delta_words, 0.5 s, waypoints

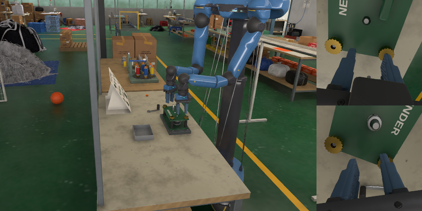R 101 678 1793, -1 100 0, -70 0 -71, 36. L 173 678 1593, 0 100 0, 98 0 22, 43. Base. Camera 1621, 1 37 93, 100 -3 0

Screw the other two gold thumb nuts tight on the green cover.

R right 22 up 1 away 5 ccw 45 open 8 L left 23 up 1 near 4 ccw 42 open 1 B500500500
